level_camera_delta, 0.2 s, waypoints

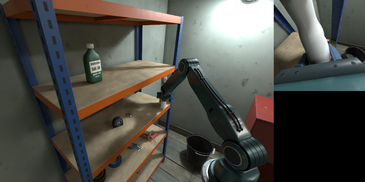R 220 494 967, 10 51 85, 99 0 -12, 56. Camera 602, 0 42 91, 100 0 0

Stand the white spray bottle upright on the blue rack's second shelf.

R540498465500507500490
